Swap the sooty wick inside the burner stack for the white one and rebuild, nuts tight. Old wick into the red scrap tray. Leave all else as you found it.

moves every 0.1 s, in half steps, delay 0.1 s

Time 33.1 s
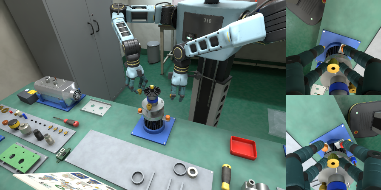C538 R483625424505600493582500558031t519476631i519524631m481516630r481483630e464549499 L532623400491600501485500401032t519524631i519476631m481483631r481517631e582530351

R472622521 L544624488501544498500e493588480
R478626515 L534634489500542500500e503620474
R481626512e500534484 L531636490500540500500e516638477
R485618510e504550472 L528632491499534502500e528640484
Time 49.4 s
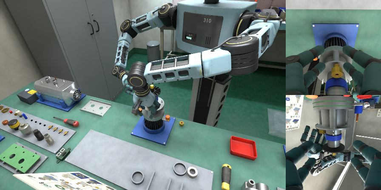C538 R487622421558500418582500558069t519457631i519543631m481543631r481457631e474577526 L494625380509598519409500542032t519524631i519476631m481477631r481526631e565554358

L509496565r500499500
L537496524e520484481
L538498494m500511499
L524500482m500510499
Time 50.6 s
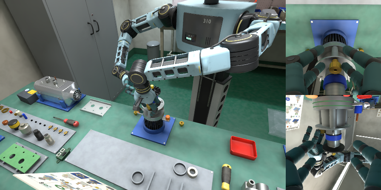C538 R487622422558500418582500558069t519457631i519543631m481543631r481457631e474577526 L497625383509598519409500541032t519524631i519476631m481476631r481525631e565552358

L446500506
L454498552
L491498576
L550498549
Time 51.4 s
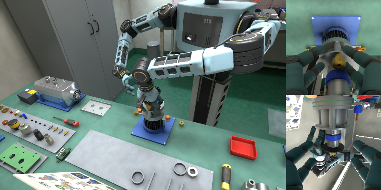C538 R487622422558500418582500558069t519457631i519543631m481543631r481457631e474577526 L500625386508598519409500542032t519524631i519476631m481476631r481526632e567552356

L480492495476500509500
L493490500478500510500
hold
hold
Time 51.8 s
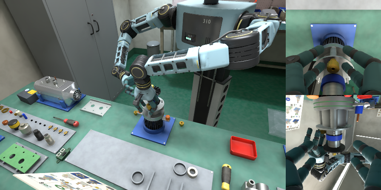C538 R487622422558499418582500558069t519457631i519543631m481543631r481457631e474577526 L496624385504600509409500542032t519524631i519476631m481476631r481524631e565550358

hold
hold
hold
hold
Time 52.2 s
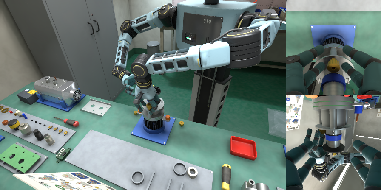C538 R487622422558500418582500558069t519457631i519543631m481543631r481457631e474577526 L496624385503600507409500542032t519524631i519476631m481476631r481524631e565549358

Lm500508500r500493500
Lm500521494r500480495
Lm500522492r500478492
Lm500522491r500478491
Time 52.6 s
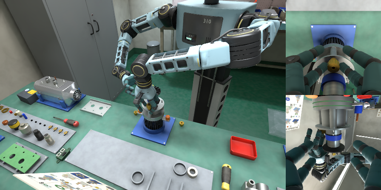C538 R487622422558500418582500558069t519457631i519543631m481543631r481457631e474577526 L496624385503600507409500542032t519524631i519476631m481483631r481518631e565549358

Lm500522490
Lr500479491
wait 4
L503496499
L503494499
L503492499
L503478499
L505464496500498500500
L511462481500488500500
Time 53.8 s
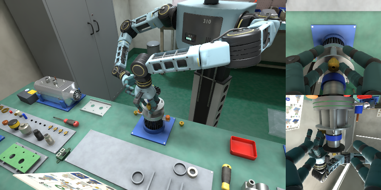C538 R487622422558500418582500558069t519457631i519543631m481543631r481457631e474577526 L496623385503600507409500542032t519524631i519476631m481484630r481517631e565549358

L521472464500476500500
L529490445500464500500
R504500498 L532500435500458500500
R505500496 L526502450500468500500
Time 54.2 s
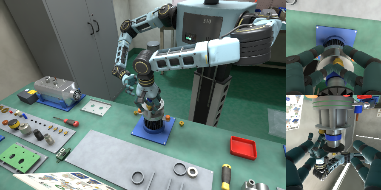C538 R487622422558500418582500558069t519457631i519543631m481543631r481457631e474577526 L499618379502600507404500529032t519524631i519476631m481495626r481506627e569546355

L516502472
L508500491500492500500
hold
hold
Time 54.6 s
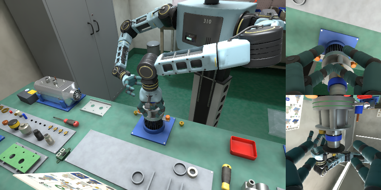C538 R487622421558500418582500558069t519457631i519543631m481543631r481457631e474577526 L501619374501600508402500518032t519524631i519476631m481495626r481506627e573546352

hold
L499502502502504501500t500503500i500497500m500482504r500519504
L495504504503508499500m500478505r500521504
L492506507503512499500t500502500r500519504
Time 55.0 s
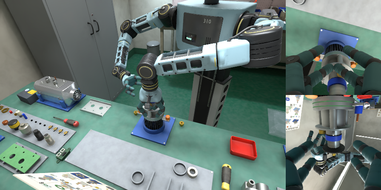C538 R487622421558500418582500558069t519457631i519543631m481543631r481457631e474577526 L500619374501600508402500519034t519525631i519475631m481489628r481513629e573546352

L489508507503512499500r500509502
L489508507503512499500
L490508506504512500500m500499500r500501500
L492508507504512500500
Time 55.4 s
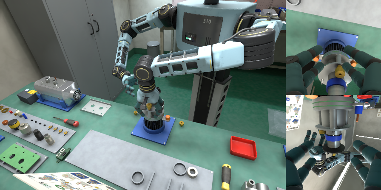C538 R487622421558500418582500558069t519457631i519543631m481543631r481457631e474577526 L498621375503599510403500525037t519527631i519473631m481474631r481526631e570548354

L492508507504514500500
L490508506503514499500
L490508506503514499500
L489508507503512499500
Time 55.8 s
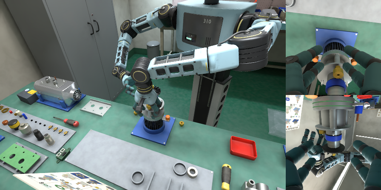C538 R487622421558500418582500558069t519457631i519543631m481543631r481457631e474577526 L496622376504599512405500533037t519527631i519473631m481474631r481526631e568550355

L489508507503512499500
L491508508503512499500
L492508507504512500500
hold
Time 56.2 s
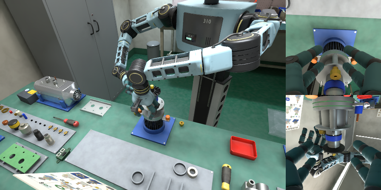C538 R487622421558500418582500558069t519457631i519543631m481543631r481457631e474577526 L494624378506599513408500539037t519527631i519473631m481474631r481526631e565551358

L499502502
hold
hold
hold
L508502514503500499500t500496499i500505499m500505499r500495499
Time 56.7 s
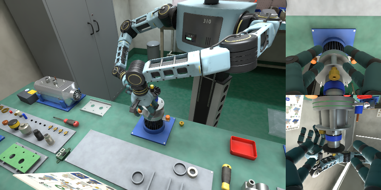C538 R487622421558500418582500558069t519457631i519543631m481543631r481457631e474577526 L493624378506599514409500542037t519527631i519473631m481474631r481526631e564553358

L513504530505500496500t500487496i500520494m500519494r500481494
L517504539507500495500t500495499i500508498m500508498r500492498
L520504534507500495500t500503501i500496501m500496501r500504501
L524502498i500491503r500509503
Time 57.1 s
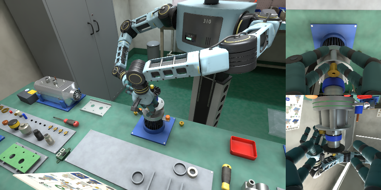C538 R487622421558500418582500558069t519457631i519543631m481543631r481457631e474577526 L495625382508598517409500542017t519518629i519485628m481485628r481515628e564553359

L523502465r500508502
L485500473m500497501r500504501
L446500506r500502501
L454498552r500500501
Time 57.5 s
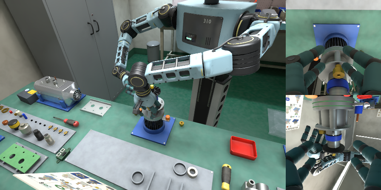C538 R487622421558500418582500558069t519457631i519543631m481543631r481457631e474577526 L497625380509598519409500541031t519524631i519477631m481477631r481525631e566554357

L491500576r500499500
L548498548
L585498509
L566496457m500510499
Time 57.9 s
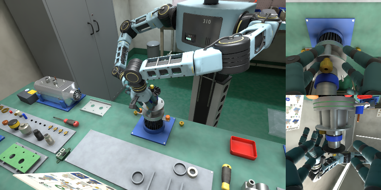C538 R487622421558500418582500558069t519457631i519543631m481543631r481457631e474577526 L495625388509598518409501542032t519524631i519477631m481471632r481525631e561554361

L517498429m500504500
L456500452m500501500r500497499
L423504493r500489498
L445500547r500493499
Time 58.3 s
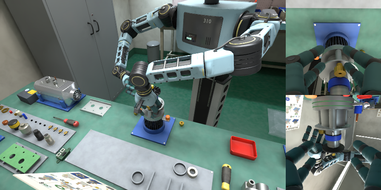C538 R487622421558500418582500558069t519457631i519543631m481543631r481457631e474577526 L496625380509598519409500541032t519524631i519476631m481476631r481527631e566554357

Re499502497 L491498576r500498500e478492522
L552496550
L586498507
L563500455m500509499
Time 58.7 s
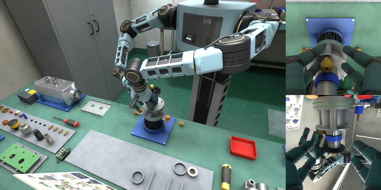C538 R487622421558500418582500558069t519457631i519543631m481543631r481457631e474577526 L495625388509598518409501542032t519524631i519476631m481471632r481524631e561554361

L516500428m500503499
L456500452
L425502494r500490498
L445500547r500494499
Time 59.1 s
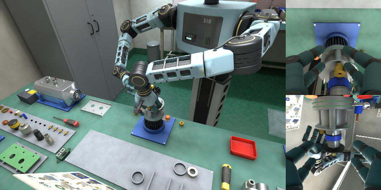C538 R487622421558500418582500558069t519457631i519543631m481543631r481457631e474577526 L496625380509598519409500542032t519524631i519476631m481476631r481527632e566553357

L488498574r500498500
L525498544
L542498508498500503500
L532494484489500507500m500511499
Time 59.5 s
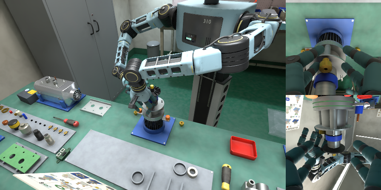C538 R487622421558500418582500558069t519457631i519543631m481543631r481457631e474577526 L493625388509598518409501542032t519524631i519476631m481469632r481524631e561554362

L519490483477500512500
L509492492478500510500m500502500
L505494499
Lm500499500
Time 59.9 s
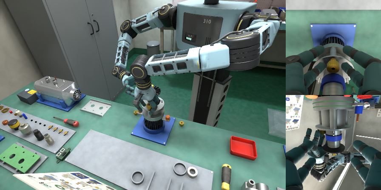C538 R487622421558500418582500558069t519457631i519543631m481543631r481457631e474577526 L496624385504600508409500542032t519524631i519476631m481477631r481524631e565550358

hold
hold
Lm500508500r500492500
Lm500520494r500479494
Lm500522492r500478492
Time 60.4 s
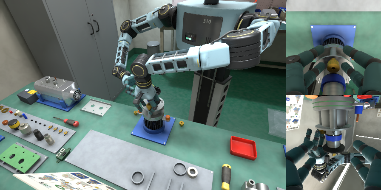C538 R487622421558500418582500558069t519457631i519543631m481543631r481457631e474577526 L496624385503600507409500542032t519524631i519476631m481478631r481522631e565550358

Lm500522491r500478491
Lm500522490
hold
Lr500478490
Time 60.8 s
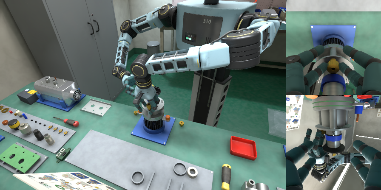C538 R487622421558500418582500558069t519457631i519543631m481543631r481457631e474577526 L496624385503600507409500542032t519524631i519476631m481482630r481517631e565550358

Lm500521491
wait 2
L504498500
L504496500
hold
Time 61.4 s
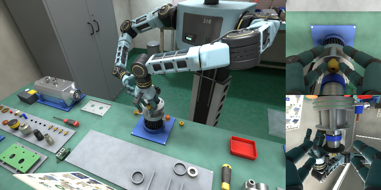C538 R487622421558500418582500558069t519457631i519543631m481543631r481457631e474577526 L496624385503600507409500542032t519524631i519476631m481483630r481517631e565550358

L504492500
L504480500
L505466496500498500500
L511466481500488500500
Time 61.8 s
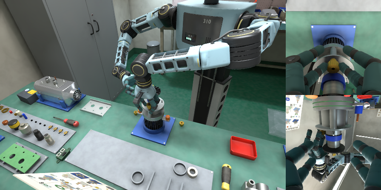C538 R487622421558500418582500558069t519457631i519543631m481543631r481457631e474577526 L496623385503600507409500542032t519524631i519476631m481483630r481517631e565549358

L519476463500476500500
L527488444500464500500e532486477
R505498496 L532498435500456500500
R514498483 L536508433500452500500
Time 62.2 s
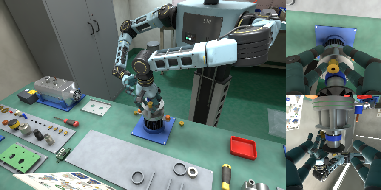C538 R487622421558500418582500558069t519457631i519543631m481543631r481457631e474577526 L498619380502600507405500532032t519524631i519476631m481483630r481517631e569547355

R527498469 L540520438500452500500
R535498458 L547538446500452500500
R538498453 L553556456501452498500
R540498449 L558576471501452498500
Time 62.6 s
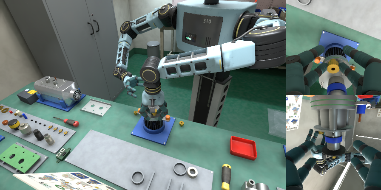C538 R490622417558500418582500558069t519457631i519543631m481543631r481457631e473579523 L504622370500600508400500505032t519524631i519476631m481483630r481517631e576546350

R540500449 L562594480500452500500
R540500449 L566604489500452500500
R539500451502500501500 L568610493500452500500
R537498455 L570612494500450500500e530538487
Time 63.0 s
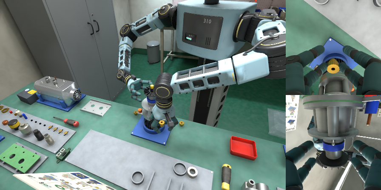C538 R496622409558499418582500558069t519457631i519543631m481543631r481457631e473582518 L513636365498600508403500478032t519524631i519476631m481483630r481517631e583551346

R534498460 L568612493500452500500
R524498474 L563608495500456500500
R512498486 L553602496500462500500
L537586500500474500500
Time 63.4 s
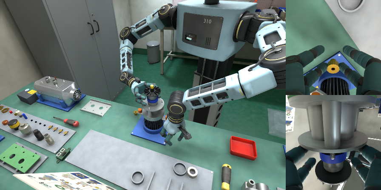C538 R501622402558500418582500558069t519457631i519543631m481543631r481457631e473585514 L523654364497600507412500452032t519524631i519476631m481483630r481517631e588558344

L522568501
L509542500
hold
hold
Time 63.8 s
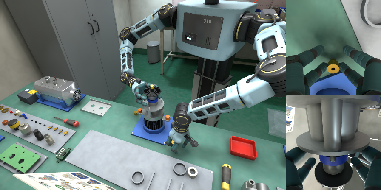C538 R502622401558500418582500558069t519457631i519543631m481543631r481457631e473585513 L528667364496600507418501442032t519524631i519476631m481483630r481517631e588564345

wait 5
L501498503
hold
hold
hold
Rt500506500i500494500m500493500r500506500 Lm500516494r500483493
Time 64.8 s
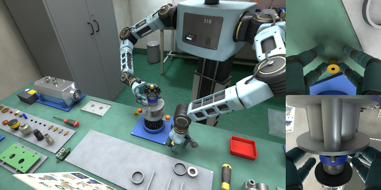C538 R502622401558500418582500558069t519457631i519543631m481543631r481457631e473585513 L528668364496600507418500442032t519524631i519476631m481483630r481517631e588565345

R504500500t500513500i500488500m500487500r500512500 Lm500506498r500494498
Rt500512500i500488500m500487500r500512500 Lt500501500i500499500m500499500r500501500
Rt500507500i500493500m500493500r500507500 Lt500504500i500496500m500497500r500503500
Rt500510498i500483497m500484497r500517497 Lt500504500m500496500r500504500
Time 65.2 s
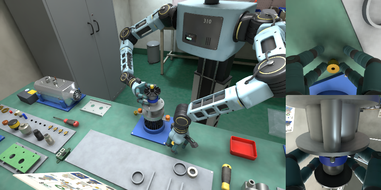C538 R502622401558500418582500558048t519469631i519533631m481532631r481468631e473585513 L528668364496600507418500442033t519525631i519476631m481481631r481519631e588565345

Rt500524492i500464486m500464486r500536486 Lt500502500
Rt500537482i500449468m500451469r500550469 L502500501i500498500m500495500r500507500
Rt500537482i500448467m500452469r500548469 Lm500495500
Rt500533485i500452472m500456473r500544474 Lm500495500
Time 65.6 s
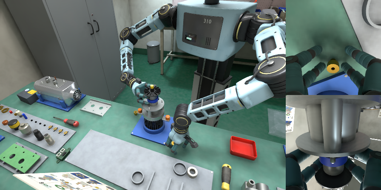C538 R502622401558500418582500558041t519472630i519529630m481525630r481475630e473585513 L528668364496600507418500442039t519528631i519472631m481476631r481525631e588565345

Rt500531488i500455476m500458477r500541478
Rt500529489i500457478m500461479r500538480 Lr500501500
Rt500527490i500459480m500463481r500536482
Ri500460481m500464482r500535483
Rt500526491i500461482m500464483r500535484
Rm500465483r500534484
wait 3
R502480501 Lt500507500i500493500m500493500r500508500
R501462503
